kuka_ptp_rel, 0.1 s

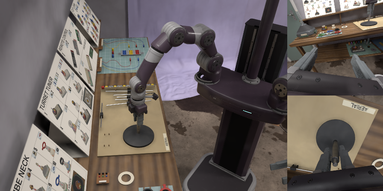R joints 26 26 38 85 -1 33 -3, 414 -366 117, -2 0 -100, 39 92 -1, 27. L joints 68 62 18 111 -112 -73 148, 314 294 113, 67 -71 -22, -73 -59 -35, 94. Torso joints 705. Base. Camera 1255 293 1075, -64 -48 -60, -60 80 1

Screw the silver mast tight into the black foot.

R: PTP_REL {A1 -0.18, A2 -0.09, A3 0.01, A4 0.18, A5 -0.41, A6 -0.16, A7 -11.02}
